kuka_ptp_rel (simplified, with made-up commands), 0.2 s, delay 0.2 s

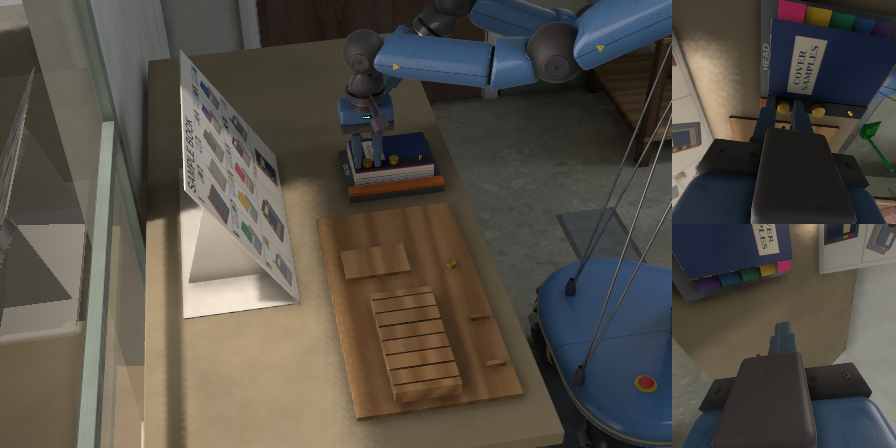R joints -5 7 110 0 -77 -86, 603 -168 109, 64 6 -76, 77 0 64, 0. L joints -19 50 43 0 -93 -74, 665 9 75, 0 0 -100, -100 6 0, 25. Torso joints 658. Base. Camera 877 1413 1109, -8 -76 -64, -99 14 -5

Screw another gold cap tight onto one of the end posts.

L: PTP_REL {A1 -0.01, A2 -0.11, A3 0.12, A4 -0.02, A5 0.00, A6 25.32}
